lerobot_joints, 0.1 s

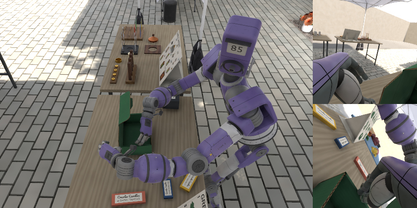R joints 64 24 -47 100 62 -53 -52, 527 48 96, 47 23 -85, -5 97 24, 0, tips 12 40 123, 22 47 124, 4 52 125, -13 50 121. L joints 83 23 -18 50 89 -73 -16, 665 135 201, -15 -73 -66, -89 39 -22, 44, tips 15 -18 125, 21 -76 125, 4 -76 125, -12 -77 121. Torso joints 429. Base. Camera 574 856 1108, -12 -73 -67, -99 14 1
{"right_j1.pos": 64.2, "right_j2.pos": 24.3, "right_j3.pos": -47.0, "right_j4.pos": 100.4, "right_j5.pos": 61.8, "right_j6.pos": -53.0, "right_j7.pos": -52.4, "right_grip.pos": 0, "right_thumb_x.pos": 11.7, "right_thumb_y.pos": 39.9, "right_thumb_z.pos": 122.9, "right_index_x.pos": 21.6, "right_index_y.pos": 46.6, "right_index_z.pos": 124.3, "right_middle_x.pos": 3.7, "right_middle_y.pos": 51.8, "right_middle_z.pos": 124.8, "right_ring_x.pos": -12.8, "right_ring_y.pos": 50.3, "right_ring_z.pos": 121.4, "left_j1.pos": 82.7, "left_j2.pos": 22.7, "left_j3.pos": -18.3, "left_j4.pos": 49.9, "left_j5.pos": 88.6, "left_j6.pos": -72.9, "left_j7.pos": -15.9, "left_grip.pos": 45, "left_thumb_x.pos": 15.0, "left_thumb_y.pos": -17.7, "left_thumb_z.pos": 124.6, "left_index_x.pos": 21.1, "left_index_y.pos": -76.4, "left_index_z.pos": 125.1, "left_middle_x.pos": 3.6, "left_middle_y.pos": -76.3, "left_middle_z.pos": 125.2, "left_ring_x.pos": -12.1, "left_ring_y.pos": -76.9, "left_ring_z.pos": 121.3, "t1.pos": 428.8, "forward.pos": 0.0, "left.pos": 0.0, "turn_left.pos": 0.0}

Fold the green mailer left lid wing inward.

{"right_j1.pos": 63.6, "right_j2.pos": 24.0, "right_j3.pos": -48.0, "right_j4.pos": 98.4, "right_j5.pos": 61.5, "right_j6.pos": -52.7, "right_j7.pos": -53.7, "right_grip.pos": 0, "right_thumb_x.pos": 12.8, "right_thumb_y.pos": 43.0, "right_thumb_z.pos": 121.9, "right_index_x.pos": 23.5, "right_index_y.pos": 52.1, "right_index_z.pos": 125.3, "right_middle_x.pos": 3.7, "right_middle_y.pos": 51.8, "right_middle_z.pos": 124.8, "right_ring_x.pos": -12.8, "right_ring_y.pos": 50.4, "right_ring_z.pos": 121.4, "left_j1.pos": 83.4, "left_j2.pos": 20.4, "left_j3.pos": -18.8, "left_j4.pos": 43.0, "left_j5.pos": 86.6, "left_j6.pos": -69.3, "left_j7.pos": -12.0, "left_grip.pos": 45, "left_thumb_x.pos": 15.1, "left_thumb_y.pos": -17.4, "left_thumb_z.pos": 124.6, "left_index_x.pos": 21.0, "left_index_y.pos": -76.7, "left_index_z.pos": 125.3, "left_middle_x.pos": 3.5, "left_middle_y.pos": -76.4, "left_middle_z.pos": 125.3, "left_ring_x.pos": -12.2, "left_ring_y.pos": -76.9, "left_ring_z.pos": 121.3, "t1.pos": 427.9, "forward.pos": -0.1, "left.pos": 0.0, "turn_left.pos": 0.0}
